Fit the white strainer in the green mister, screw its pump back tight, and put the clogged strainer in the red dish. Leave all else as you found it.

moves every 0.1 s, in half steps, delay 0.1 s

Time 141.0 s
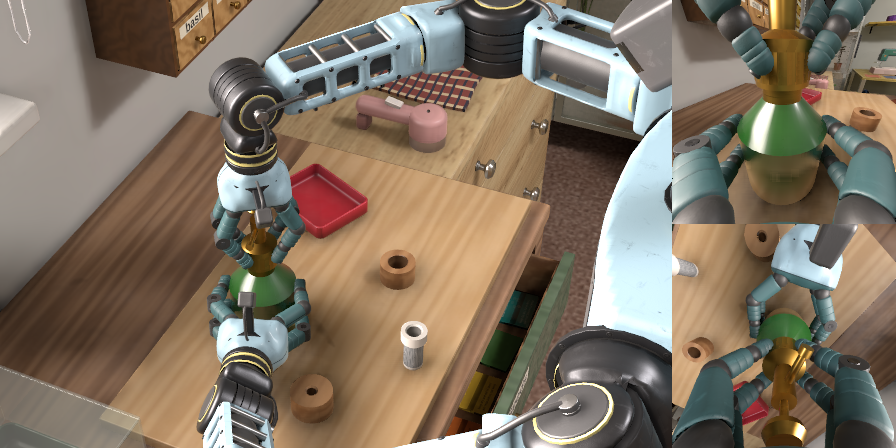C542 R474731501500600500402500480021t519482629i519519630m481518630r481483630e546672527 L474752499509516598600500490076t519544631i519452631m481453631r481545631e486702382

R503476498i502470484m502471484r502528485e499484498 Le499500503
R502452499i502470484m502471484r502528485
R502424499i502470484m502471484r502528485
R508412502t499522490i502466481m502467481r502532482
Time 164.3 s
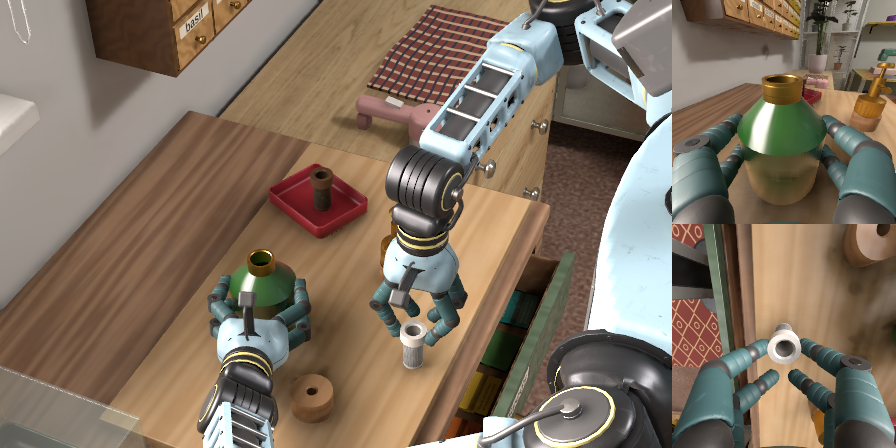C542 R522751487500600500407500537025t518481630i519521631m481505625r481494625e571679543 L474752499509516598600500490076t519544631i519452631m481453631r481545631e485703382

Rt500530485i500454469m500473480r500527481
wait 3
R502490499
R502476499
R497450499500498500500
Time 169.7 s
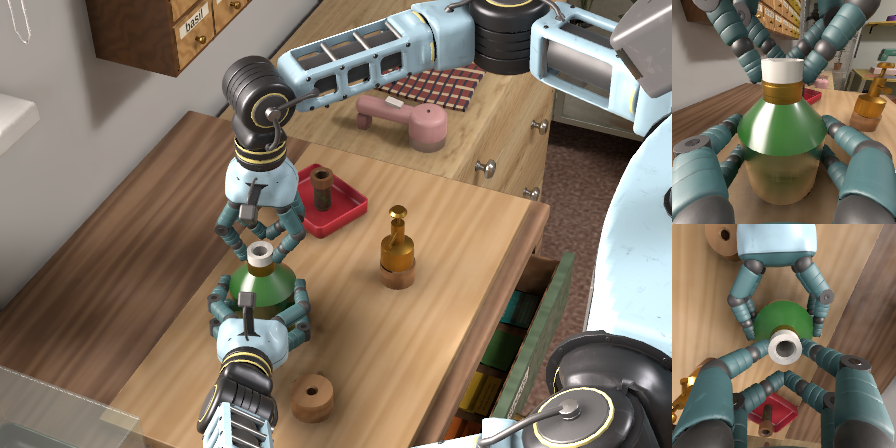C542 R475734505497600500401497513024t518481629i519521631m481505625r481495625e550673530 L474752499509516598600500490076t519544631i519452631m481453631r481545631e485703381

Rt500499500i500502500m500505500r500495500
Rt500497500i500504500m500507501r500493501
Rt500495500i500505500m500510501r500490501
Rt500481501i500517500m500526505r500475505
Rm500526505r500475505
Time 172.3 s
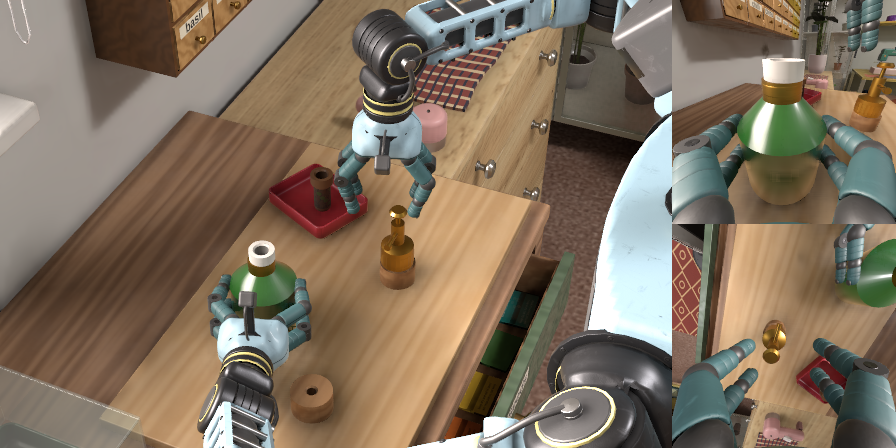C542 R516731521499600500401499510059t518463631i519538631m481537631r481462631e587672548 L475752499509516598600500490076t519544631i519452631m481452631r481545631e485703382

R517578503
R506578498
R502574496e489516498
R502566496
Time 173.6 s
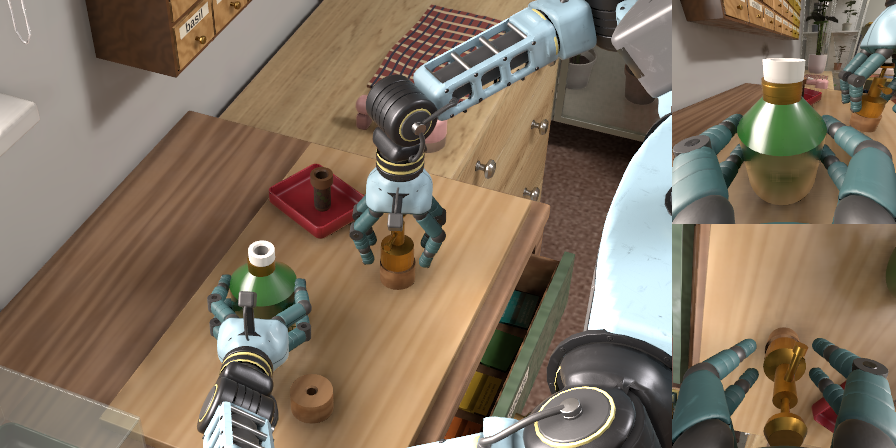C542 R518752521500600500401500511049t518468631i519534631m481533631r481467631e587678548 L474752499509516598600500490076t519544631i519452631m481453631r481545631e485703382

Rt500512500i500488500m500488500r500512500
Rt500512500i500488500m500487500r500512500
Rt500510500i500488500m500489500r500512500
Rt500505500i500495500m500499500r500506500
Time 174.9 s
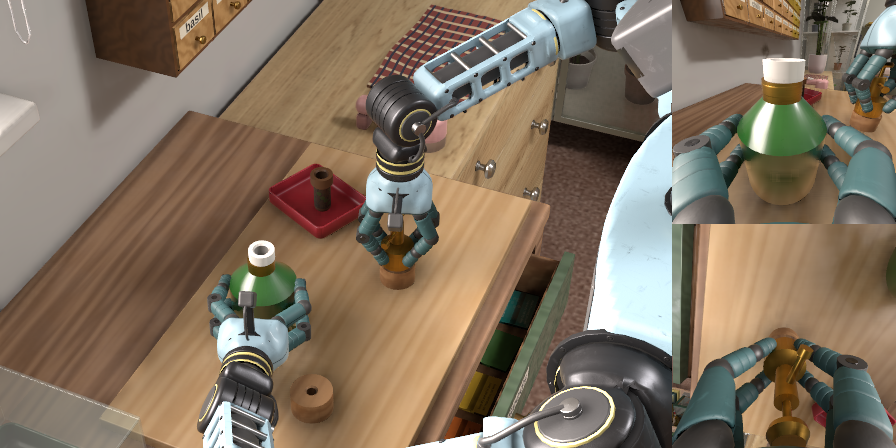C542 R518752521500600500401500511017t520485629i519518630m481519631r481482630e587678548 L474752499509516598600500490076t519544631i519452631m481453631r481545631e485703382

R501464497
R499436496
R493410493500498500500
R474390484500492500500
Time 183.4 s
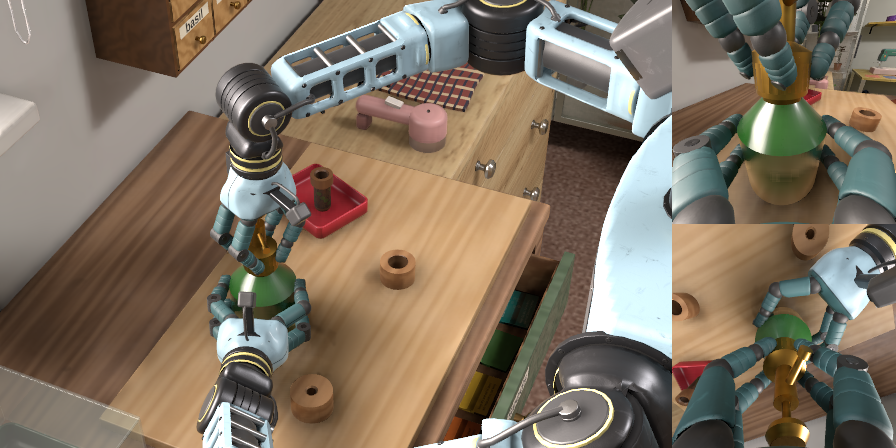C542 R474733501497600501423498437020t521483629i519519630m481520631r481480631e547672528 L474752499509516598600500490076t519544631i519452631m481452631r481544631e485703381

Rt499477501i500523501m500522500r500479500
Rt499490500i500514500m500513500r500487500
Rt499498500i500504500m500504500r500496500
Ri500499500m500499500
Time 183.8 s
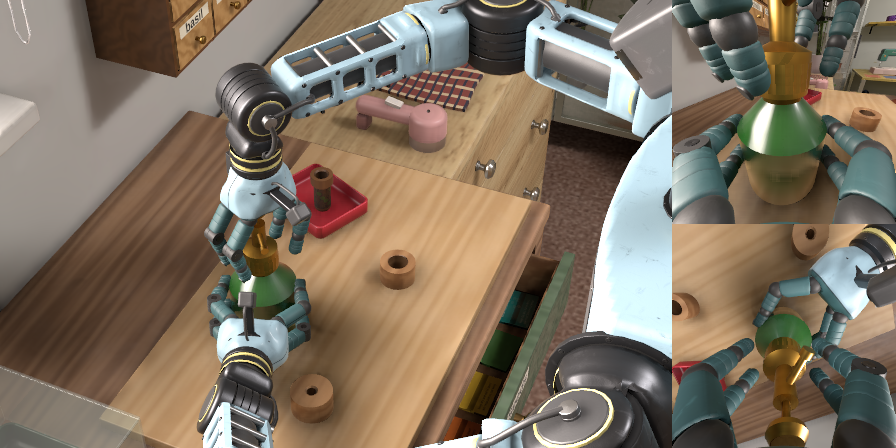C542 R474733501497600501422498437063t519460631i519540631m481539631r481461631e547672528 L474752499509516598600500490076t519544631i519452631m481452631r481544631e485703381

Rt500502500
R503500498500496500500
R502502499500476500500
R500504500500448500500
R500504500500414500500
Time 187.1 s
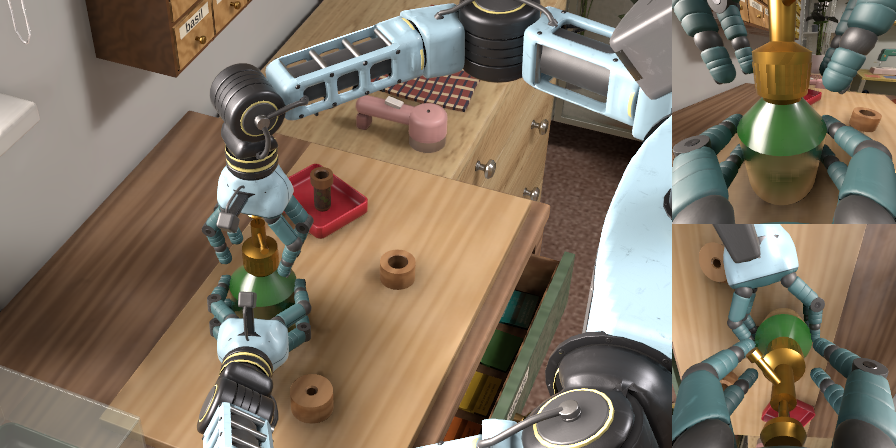C542 R474733501500600500401500512060t519462631i519538631m481538631r481462631e546673527 L474752499509516598600500490076t519544631i519452631m481452631r481544631e485703381

R503498498500444500500
hold
hold
hold
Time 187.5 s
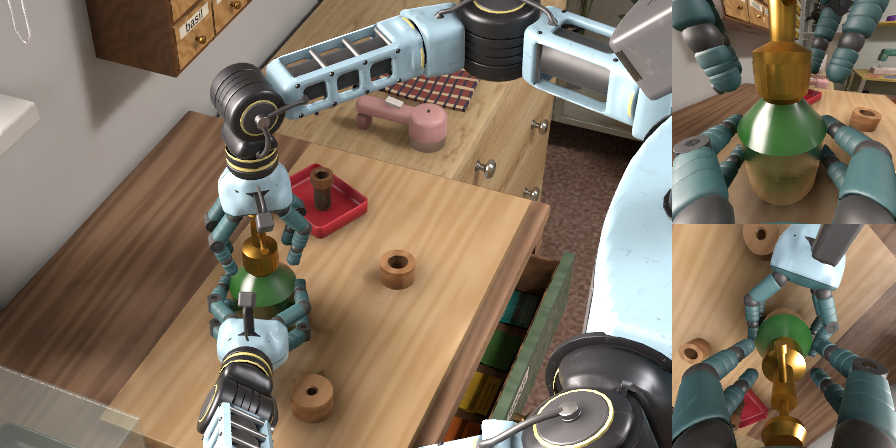C542 R474733501500600500402500478060t519462631i519538631m481538631r481462631e547673527 L474752499509516598600500490076t519544631i519452631m481452631r481544631e485703381

hold
Rt500511500i500489500m500489500r500511500
Rt500512500i500488500m500488500r500512500
Rt500512500i500488500m500488500r500512500
Rt500512500i500488500m500488500r500512500
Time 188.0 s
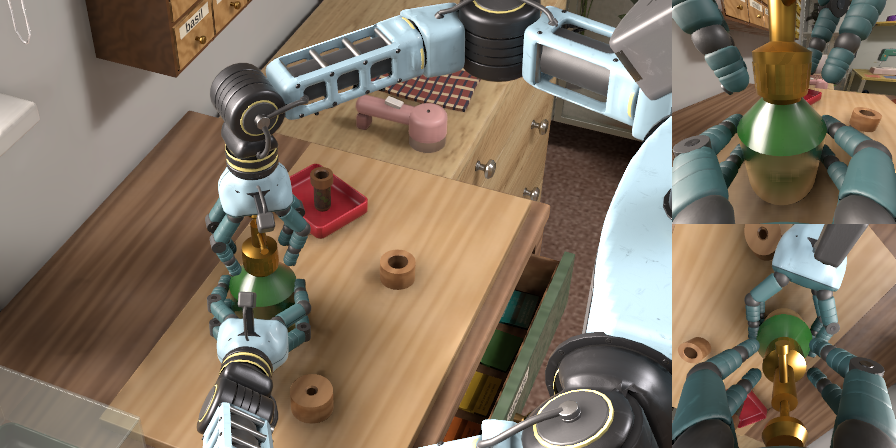C542 R474733501500600500402500478042t519472631i519530631m481530631r481471631e547673527 L474752499509516598600500490076t519544631i519452631m481452631r481544631e485703381

Rt500512500i500487500m500488500r500512500
Rt500505500i500494500m500494500r500506500
Rt500507497i500488496m500489496r500511496
Rt500516492i500475488m500476489r500523489
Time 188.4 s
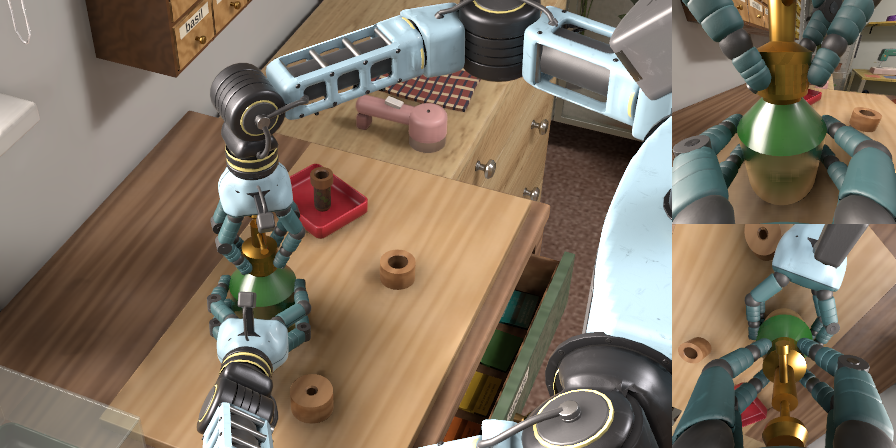C542 R474733501500600500402500478025t519480632i519521632m481521632r481480631e547673527 L474752499509516598600500490076t519544631i519452631m481452631r481544631e485703381

Rt500523489i500466481m500467482r500532483
Rt500521490r500530484
Ri500469483m500470484
hold
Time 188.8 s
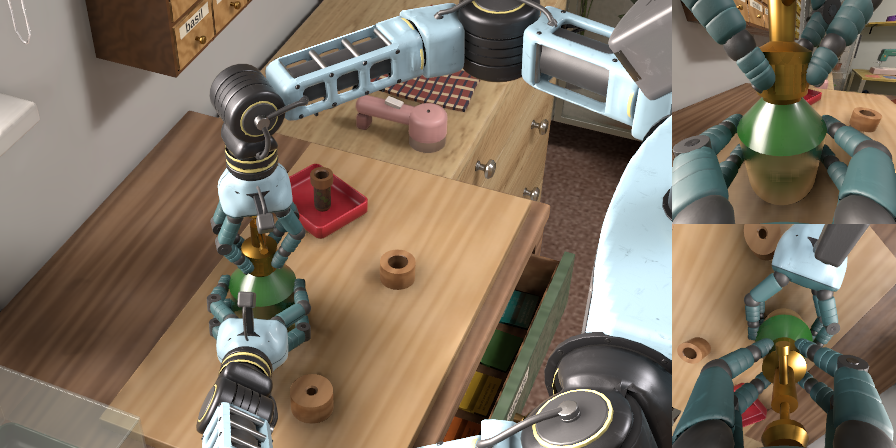C542 R474734501500600500402500478020t519482629i519519630m481518630r481482630e547673527 L474752499509516598600500490076t519544631i519452631m481452631r481544631e485703381

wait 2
R502496499500514500500
R502496499500540500500
R502496499500572500500
R503496498500604500500
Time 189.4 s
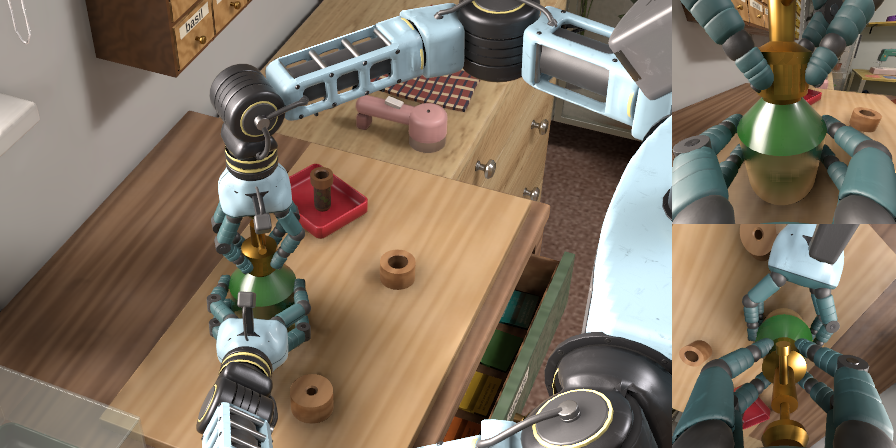C542 R474733501500600500400500490020t519482629i519519630m481518630r481482630e546673527 L474752499509516598600500490076t519544631i519452631m481452631r481544631e485703381

R503498498500626500500t499522490i500465480m500467481r500533481
R503498498500638500500t499525488i500462476m500463477r500537477
R502498499500644500500t499527485i500458471m500460473r500540473
R502496499498644501500
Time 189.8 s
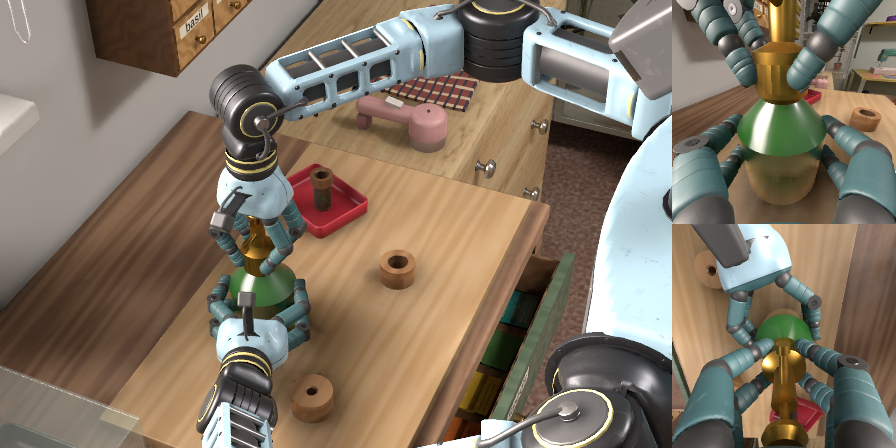C542 R474734501500600500418500557020t519483629i519518630m481517630r481483630e546673526 L474752499509516598600500490076t519544631i519452631m481452631r481544631e485703381

R502496499498644501500
R502496499498644501500
R502498499500644500500
R502498499500644500500
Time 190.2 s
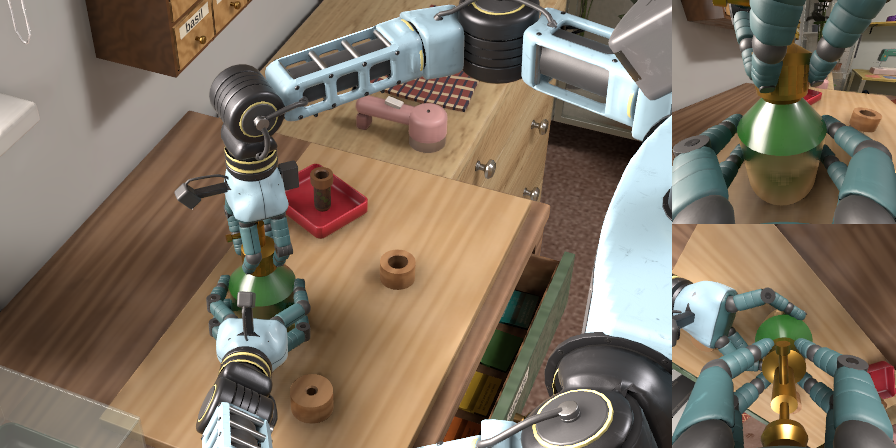C542 R474734501500600500487500599019t519483629i519518630m481517630r481483630e546674527 L474752499509516598600500490076t519544631i519452631m481452631r481544631e485703381

R502498499500646500500e498496497
R503496501500646500500
R503496501500646500500
R503498501500644500500
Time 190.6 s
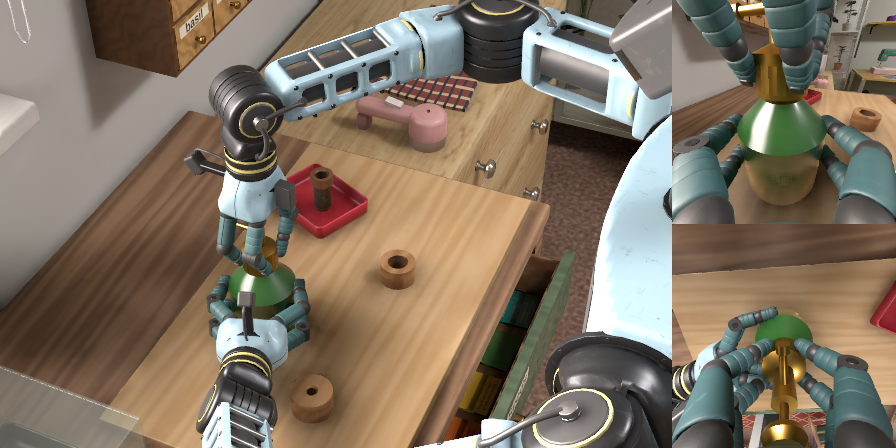C542 R474734501501600500564500576019t519483629i519518630m481517630r481483630e546673526 L474752499509516598600500490076t519544631i519452631m481452631r481544631e485703381

R502498499501644502500
R502496499501644502500
R502496499500644500500
R503496501500644500500
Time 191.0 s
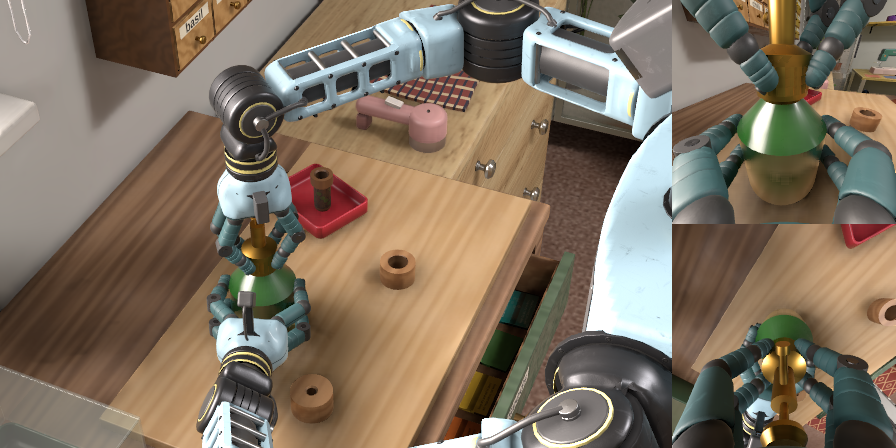C542 R474734501500600500599500515019t519483629i519518630m481517630r481483630e546673526 L474752499509516598600500490076t519544631i519452631m481452631r481544631e485703382

R504496499500644500500
R504496499500644500500
R503496498500644500500e496492498
R502496499500646500500
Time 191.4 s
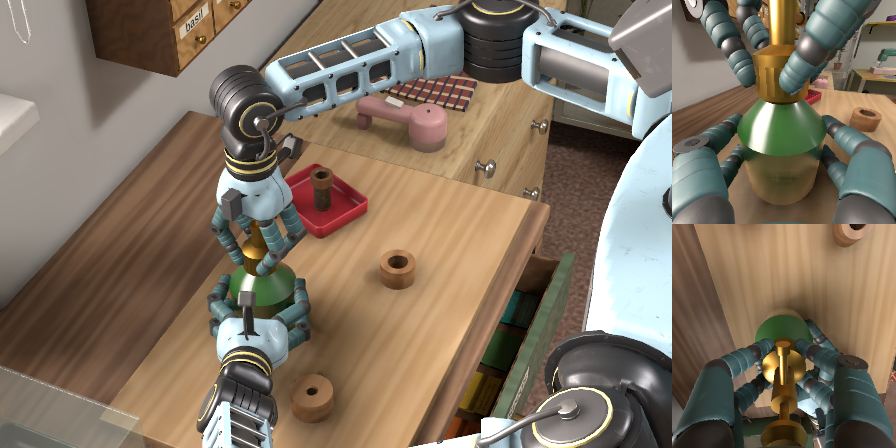C542 R474734501500600499571499429019t519483629i519518630m481517630r481483630e547674527 L474752499510516598600500490076t519544631i519452631m481452631r481544631e485703381

R502496499500642500500
R502496499500632500500
R503496498500618500500
R503496498500604500500
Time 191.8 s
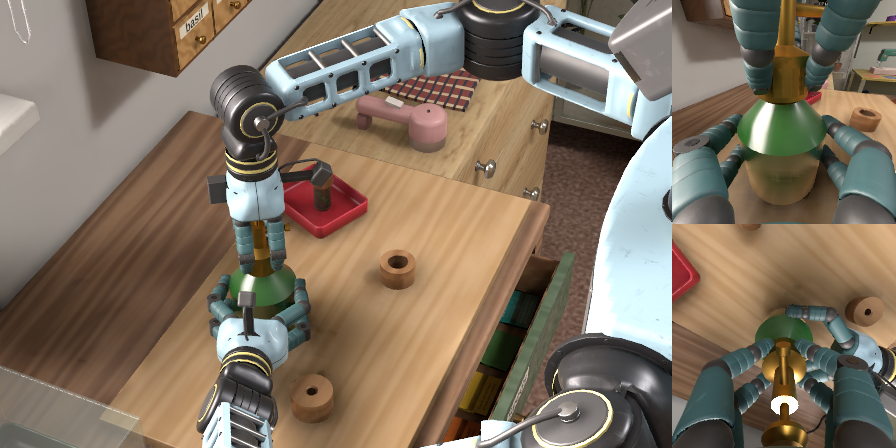C542 R474734501500600499499499400019t519483629i519518630m481517630r481483630e547673527 L474752499509516598600500490076t519544631i519452631m481452631r481544631e485703381

R503496498500592500500
R503496498500578500500
R502496499500568500500
R503496501500560500500t499522490i501464477m501465479r501535479
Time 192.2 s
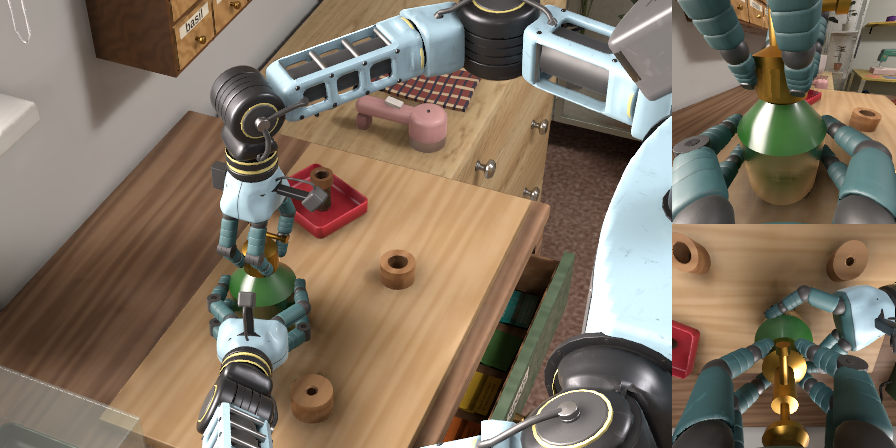C542 R474734501500600500450500414019t519483629i519518630m481517630r481483630e547673527 L474752499510516598600500490076t519544631i519452631m481453631r481544631e485703381

R503496501500552500500t499518493i501469483m501471484r501529484
R504496499500544500500t499519491i501467481m501469482r501531482
R503496498500532500500t499523489i501463477m501465478r501535478
R502496499500520500500t499526487i501460473m501462475r501538475
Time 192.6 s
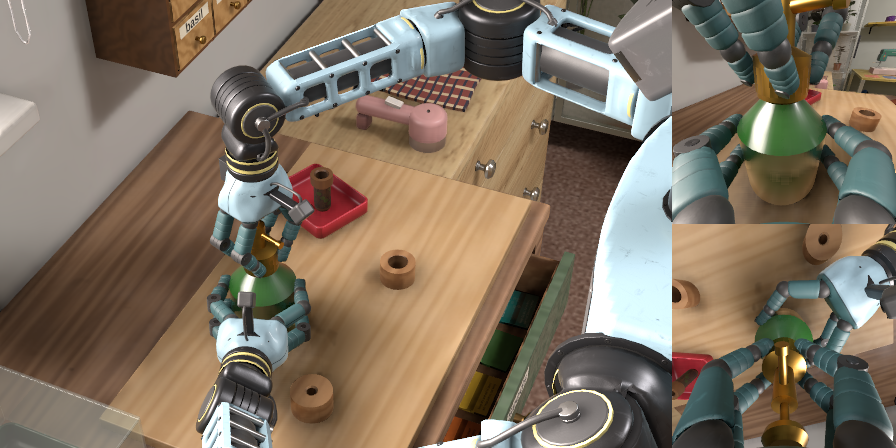C542 R474734501500600500427500432020t519482630i519518630m481518630r481483630e547673527 L474752499510516598599500490076t519544631i519452631m481452631r481544631e485703381

R502496499t499527486i501459471m501460473r501540473
Ri501459471m501460473r501539473
Ri501459471m501460472r501539472
Ri501459471m501460472r501539472
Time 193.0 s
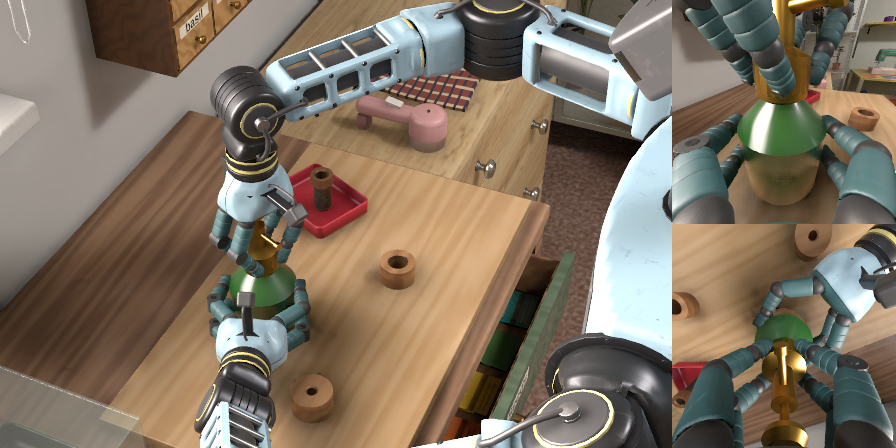C542 R474734501500600500424500435019t519482629i519518630m481517630r481483630e547673527 L474752499511516598599500489076t519544631i519452631m481452631r481544631e485703382

Ri501459471m501460472r501539472
Ri501459471m501460472r501539473
Ri501459471m501460472r501539473
R504494499i501459471m501460472r501539473
Ri501459471m501460472r501539473
Ri501459471m502460472r502539473
Ri502459471m502460472r502539473
Ri502459471m502460472r502539473
Ri502459471m502460472r502539473
Rt499522490i501465479m501466480r501533480
Rt500509497i501485494m501486494r501514494
Rt500499500i500501500m500501500r500499500
Rt500497500i500503500m500503500r500497500
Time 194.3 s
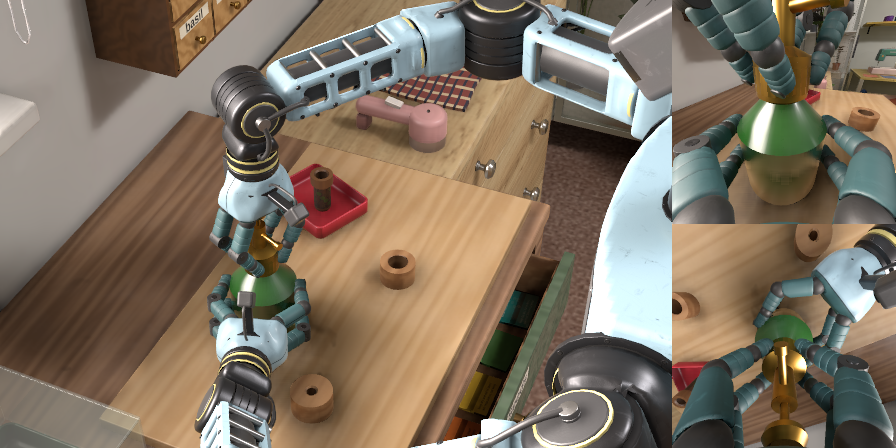C542 R474734501500600500424500436022t519481630i519519630m481519630r481482630e547673527 L474752499510516598599500489076t519544631i519452631m481452631r481544631e485703381

Rt500495500i500504500m500504500r500495500
R502496499t500483500i500516500m500516500r500483500
Rt499482501i500520500m500520500r500478501
Rt499487501i500520500m500517500r500482501
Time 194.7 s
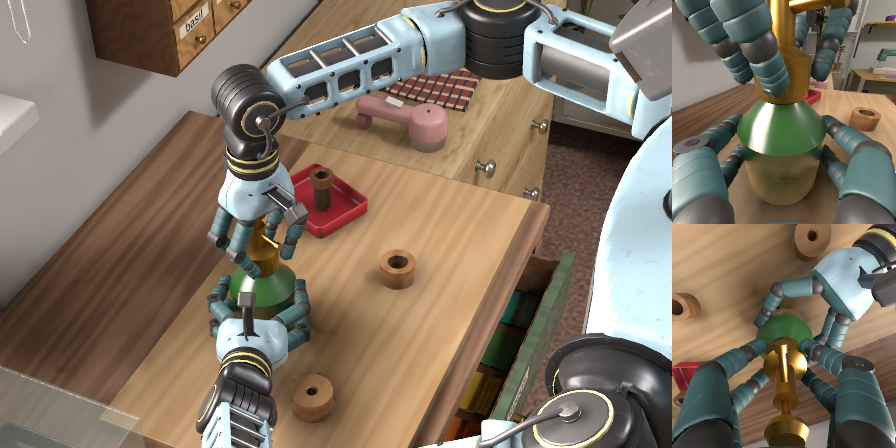C542 R474734501500600500423500436047t519468630i519531631m481531631r481470630e547672527 L474752499510516598600500490076t519544631i519452631m481452631r481544631e485703381

Ri500508500m500507500r500492501
Ri500501500r500499500
Ri500497500
hold
R503498498500498500500
R502498499500476500500
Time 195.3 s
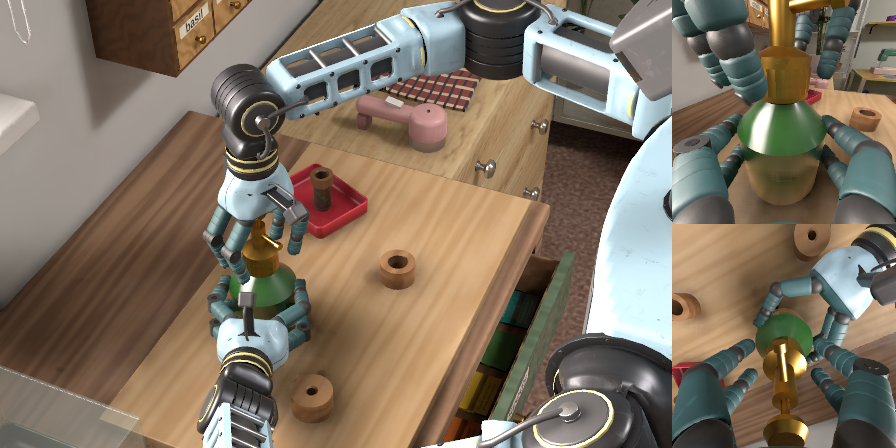C542 R474734501500600500423500436059t518462631i519538631m481538631r481462631e547673527 L474752499509516598600500490076t519544631i519452631m481452631r481544631e485703381

R502498499500448500500
R502498499500412500500
R503498498502384499500
R503498498503368501500
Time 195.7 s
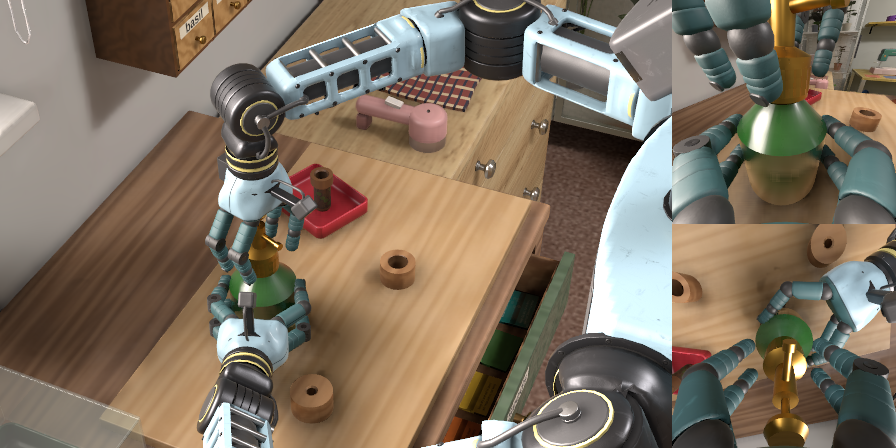C542 R474733501500600499447500415059t518462631i519538631m481538631r481462631e546673527 L474752499509516598600500490076t519544631i519452631m481452631r481544631e485703381

R503498498501360502500
R503498501500358500500
R503498501500358500500
R502498499500358500500
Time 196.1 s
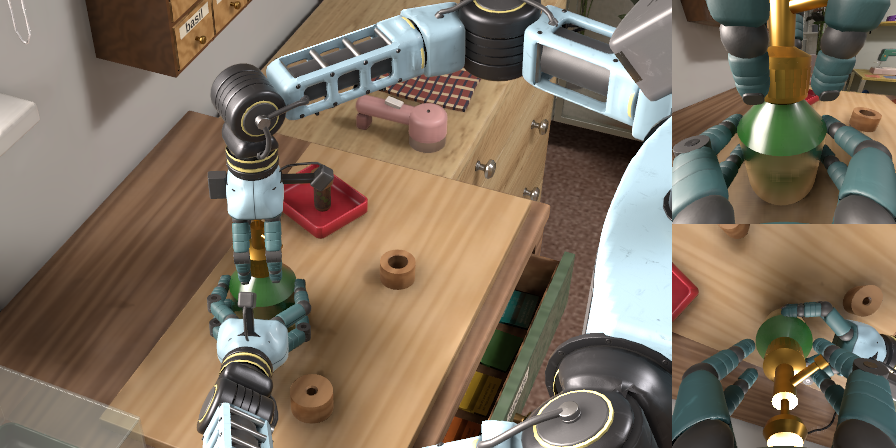C542 R474733501500600500524500403059t518462631i519538631m481538631r481462631e547673527 L474752499509516598600500490076t519544631i519452631m481452631r481544631e485703381

R502498499501358502500
R502498499501358502500
R502496499501358502500
R503496498501358502500
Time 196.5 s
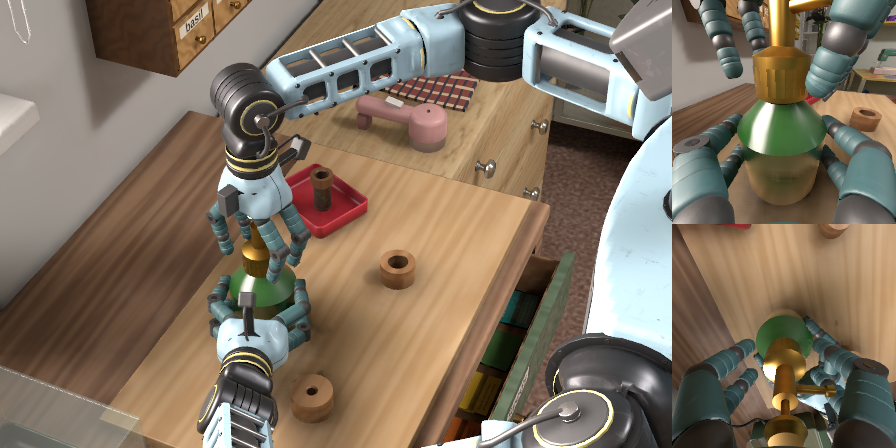C542 R474733501500600500587500451059t518462631i519538631m481538631r481462631e547673527 L474752499509516598600500490076t519544631i519452631m481452631r481544631e485703381

R503498498500362500500
R503498498500398500500 Lt500464494i500554485m500552484r500447485
R502498499
R502498499501478502500
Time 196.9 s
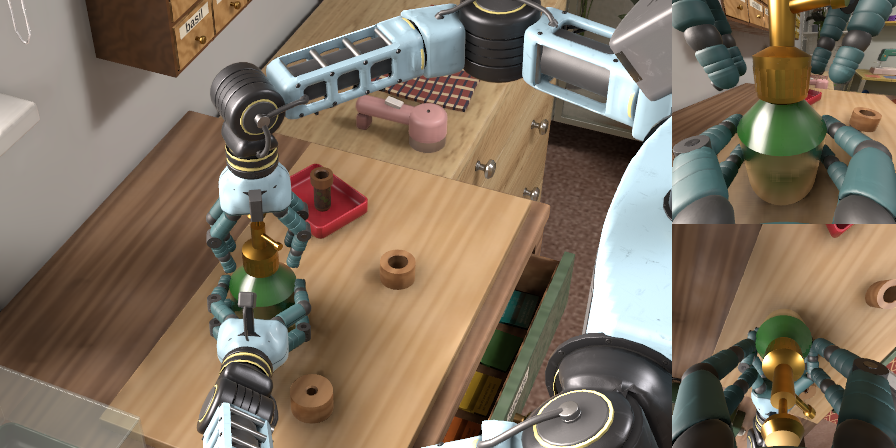C542 R474733501500600500598500519059t518462631i519538631m481538631r481462631e547674527 L474752499509516598600500490076t519544631i519452631m481452631r481544631e485703381

hold
hold
hold
hold
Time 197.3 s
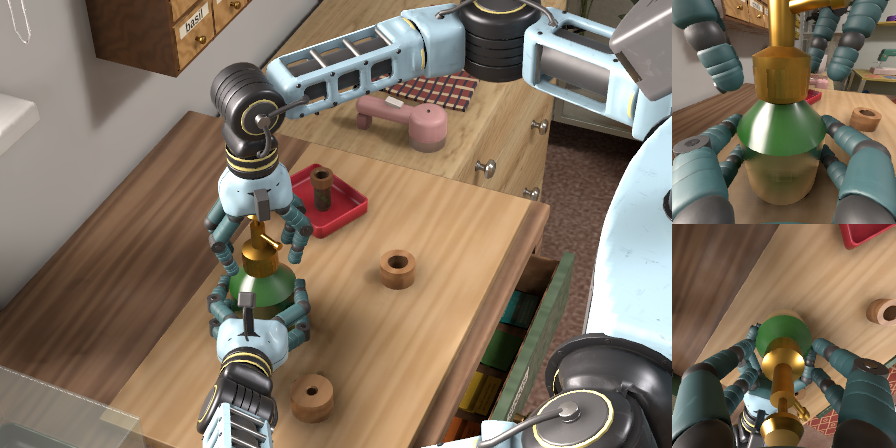C542 R474733501500600500597500525059t518462631i519538631m481538631r481462631e547673527 L474752499509516598600500490076t519543631i519451631m481452631r481544631e485703381

hold
R502500499
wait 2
R503500498t500511500i500489500m500489500r500511500
Rt500512500i500488500m500488500r500512500
Rt500512500i500488500m500488500r500512500
Rt500512500i500488500m500488500r500512500
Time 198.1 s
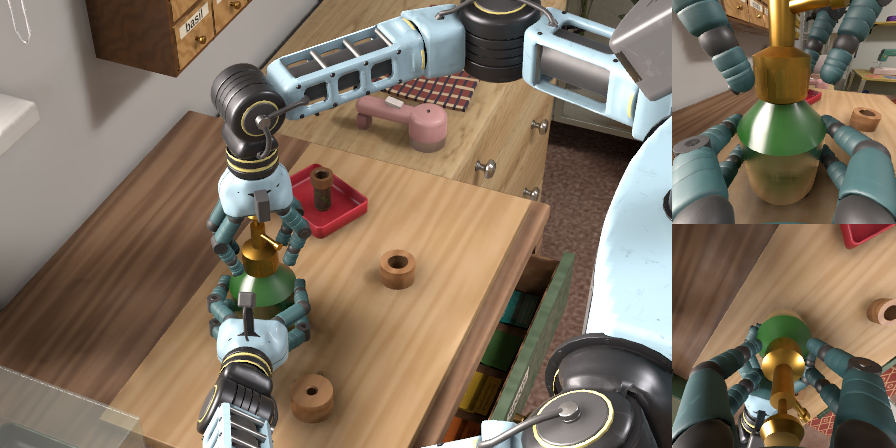C542 R474733501500600500597500525039t518473631i519528631m481529631r481472631e547674527 L474752499509516598600500490076t519543631i519451631m481452631r481544631e485703381

Rt500512500i500488500m500488500r500512500
Rt500505500i500489500m500489500r500511500
Rt500499500i500495500m500495500r500499500
Rt500507497i500493497m500492497r500508497
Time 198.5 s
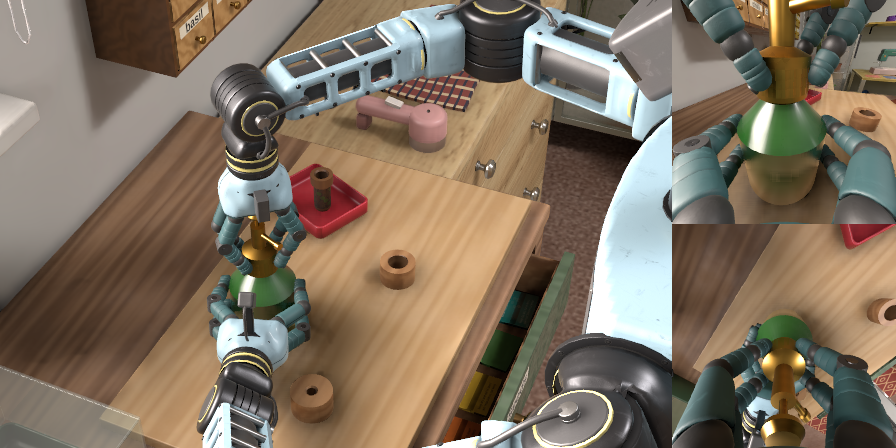C542 R474733501500600500597500524024t518479631i519519632m481520631r481478632e547674527 L474752499509516598600500490076t519543631i519451631m481452631r481544631e485703381

Rt500520492i500475488m500475488r500527487
Rt500531484i500461475m500460475r500543474
Rt500533482i500457470m500457470r500545469
Rt499531482
Rt499529483i500458470r500543470
hold
R502498499500508500500t499529484
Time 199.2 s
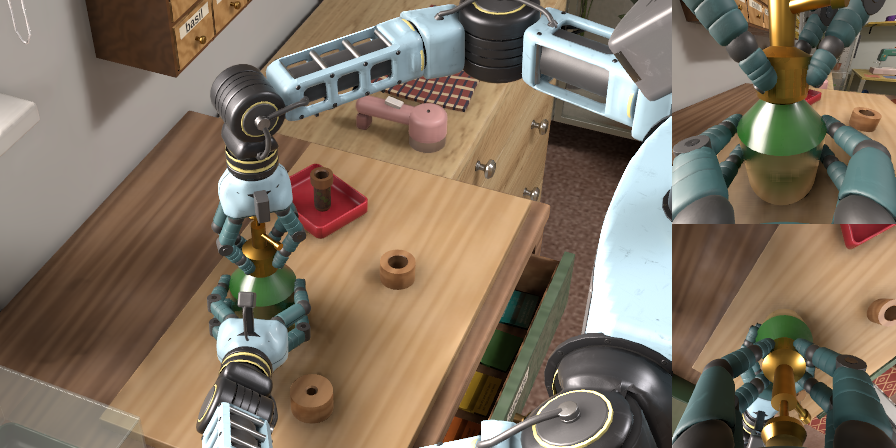C542 R474734501500600500597500525017t520484630i519517630m481518630r481482630e547674527 L474752499510516598600500490076t519543631i519452631m481452631r481544631e485703381

R502498499500524500500
R502498499500540500500
R504498499500548500500
R504498499500548500500e499494498
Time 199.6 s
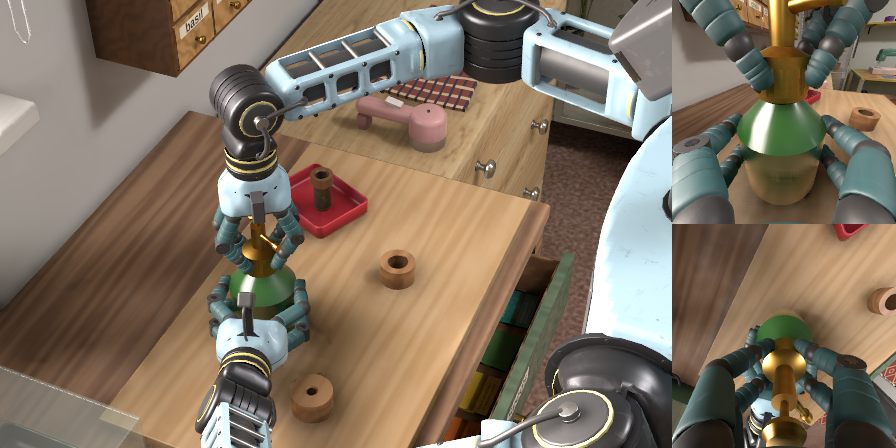C542 R474734501500600500599500512017t519484630i519517630m481518630r481483630e546674527 L474752499510516598599500489076t519543631i519452631m481452631r481544631e485703381

R503498501500540500500
R502498499500492500500 L502498499500500500500
Rm500456469r500541471
hold
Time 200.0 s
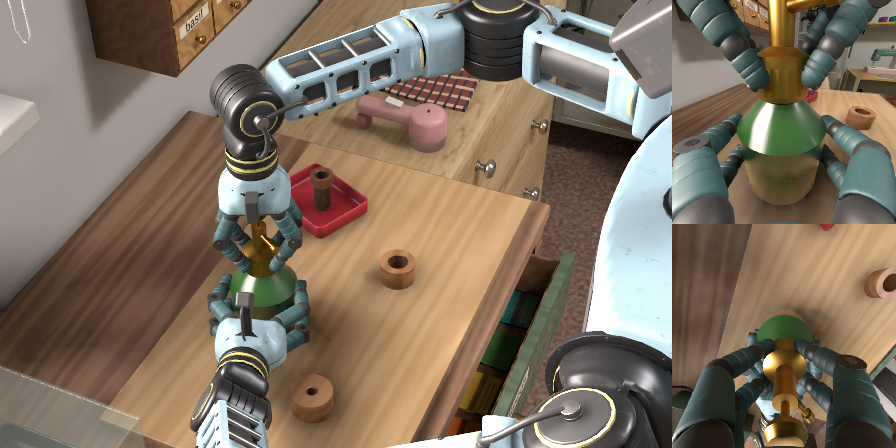C542 R474734501501600500600499505017t519484630i519517630m481519630r481483630e546673527 L475752499513516598599500486076t518543631i519451631m481452631r481544632e485701383

hold
hold
Rt499520491i500469483m500469483r500530484 Lt500476498i500538495m500537494r500464494
Rt500505498i500492497m500492497r500508497 Lt500494500i500509500m500509500r500491500
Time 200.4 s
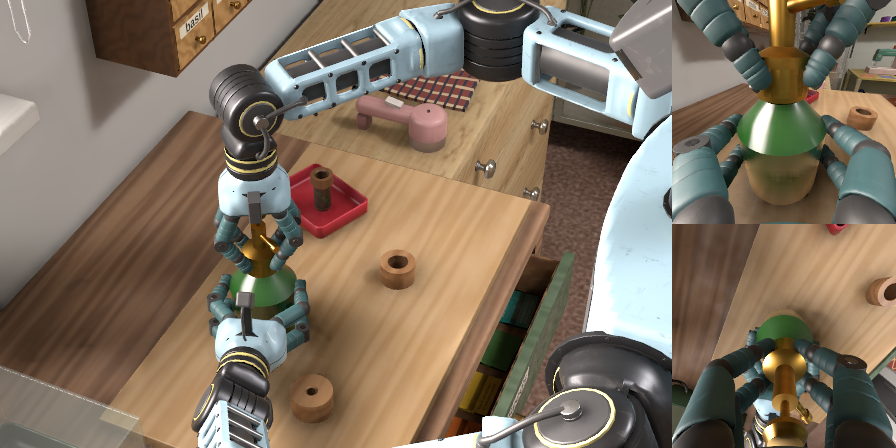C542 R474734501501600500600499507018t519484630i519518630m481519630r481482630e546673526 L475752499512516598599500488076t518544631i519451631m481452631r481544631e485702382

Rt500499500i500502500m500501500r500498500 Lt500502500i500498500m500498500r500502500
Rt500497500i500503500m500503500r500497500 Lt500504500i500497500m500497500r500504500
Rt500494500i500506500m500506500r500494500 Lt500509500i500494500m500494500r500506500
Rt499479500i500521500m500520500r500480500 Lt500522499i500483499m500482499r500520499
Rt499468500i500532499m500531499r500469499 Lt500517501i500485500m500484500
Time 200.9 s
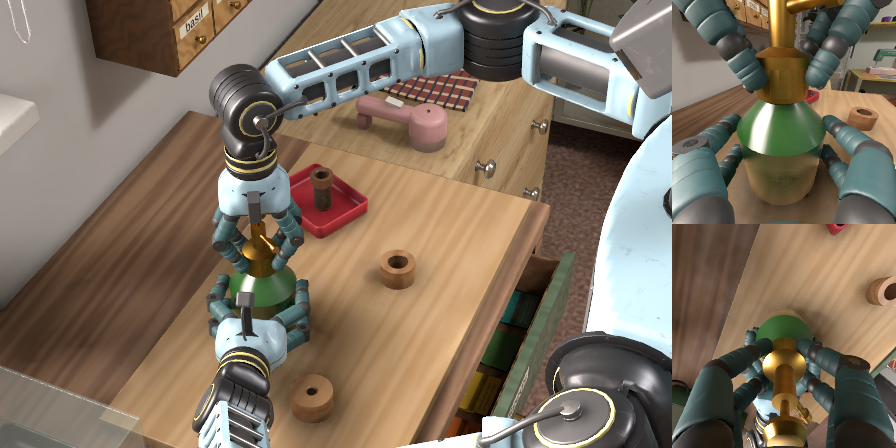C542 R474734501500600500600500506027t520479630i519522631m481523631r481478631e546673526 L474752499511516598599500488088t518550631i519446631m481447631r481549632e485702382

Rt499477501i500525500m500522500r500476500 Lt500512500i500490500m500489500
Rt500490500i500512500m500511500r500488500 Lm500497500r500506500
Ri500501500m500501500r500498500
hold
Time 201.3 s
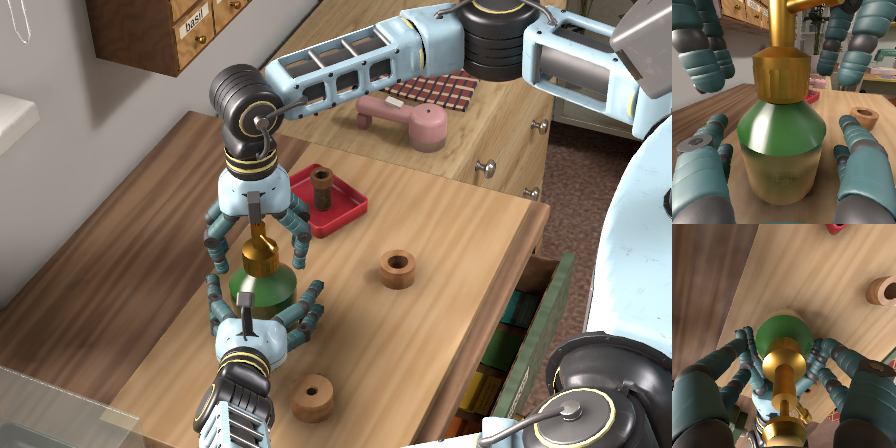C542 R474734501500600500600500506079t519453631i519548631m481547631r481453631e546673526 L474752499511516598599500489112t518566631i519434631m481433631r481566631e485702382

hold
R503496498
R503484498
R503468501 L503498493
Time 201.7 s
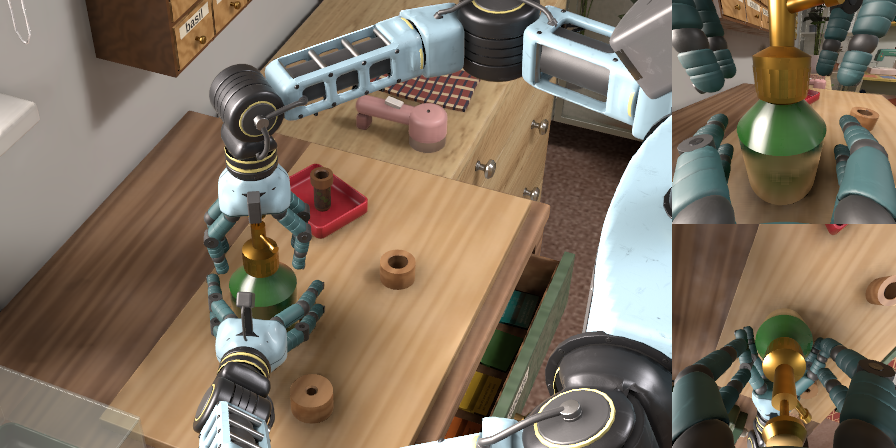C542 R474733501500600500600500506076t519454631i519546631m481546631r481454631e546673527 L474752499511516598599500489112t518566631i519434631m481434631r481566631e485702382

R503444501 L502496482
R502422499 L501492466
R502400496 L497484446
R507386495501500502500 L495478429
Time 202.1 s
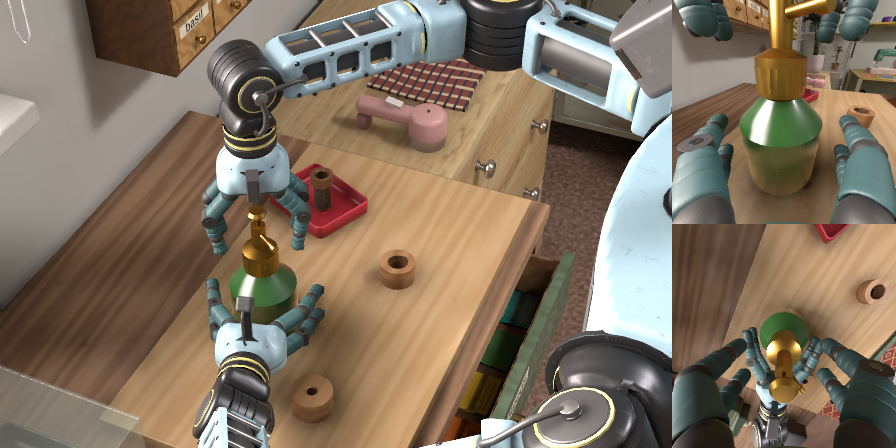C542 R474722501500600500600500506076t519454631i519546631m481546631r481454631e547668527 L474751495511516598599500489112t518566631i519434631m481434631r481566631e484701377

R515384494 L495468421
R532394493 L495460421
R558416489 L496450427
R575438490 L496448435
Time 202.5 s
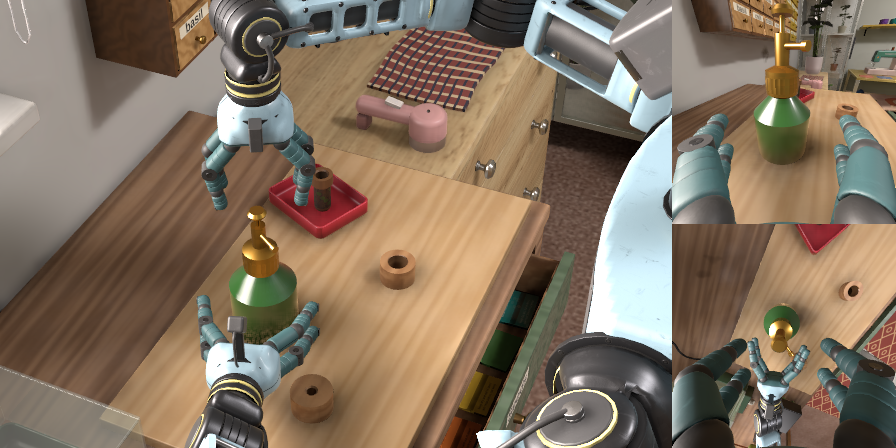C542 R478704500499600500600501506076t519454631i519546631m481546631r481454631e549660528 L473745482511516598599500489112t518566631i519434631m481434631r481566631e482696364

R575460490 L498452451
R560476493 L500462464
R537488494 L501476480
hold
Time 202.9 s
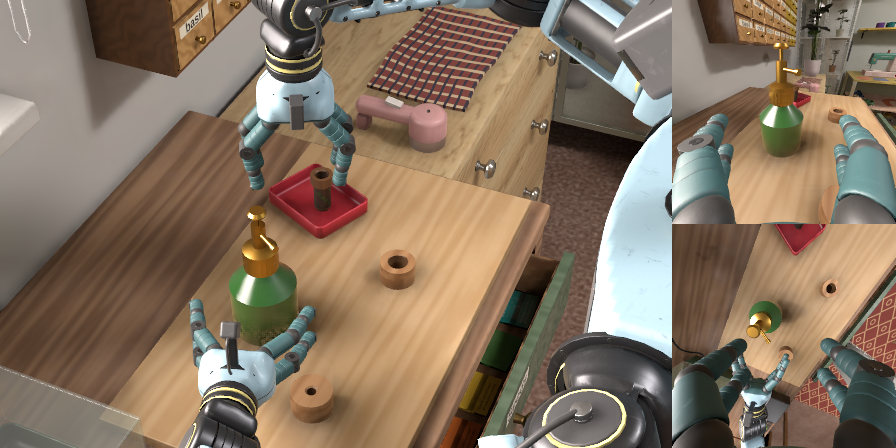C542 R488699498499600500600501506076t519454631i519546631m481546631r481454631e555659533 L472739475511516598599500489112t518566631i519434631m481434631r481566631e482691357

hold
hold
hold
hold
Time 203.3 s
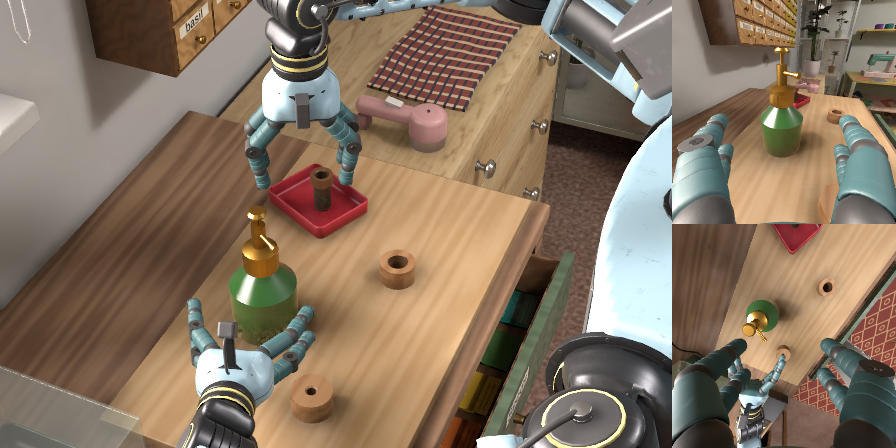C542 R489699498500600500600500506076t519454631i519546631m481546631r481454631e556659533 L472738474511516598599500489112t518566631i519434631m481434631r481566631e482690356

hold
hold
hold
hold
